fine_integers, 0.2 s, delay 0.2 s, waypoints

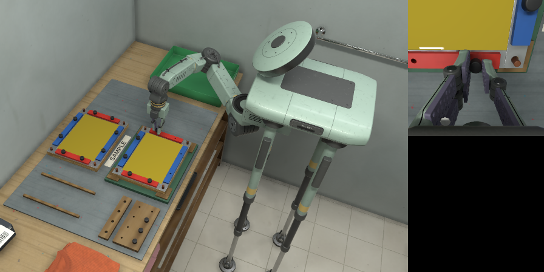R 588 101 89, 1 0 -100, 100 0 1, 15. Base. Camera 57 1330 1457, 17 -67 -72, -94 -34 10
58836,10067,8904,22205,22162,62,1523,0,0,0

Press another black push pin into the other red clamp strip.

58838,10067,7751,22253,22207,-37,0,-71,76,6
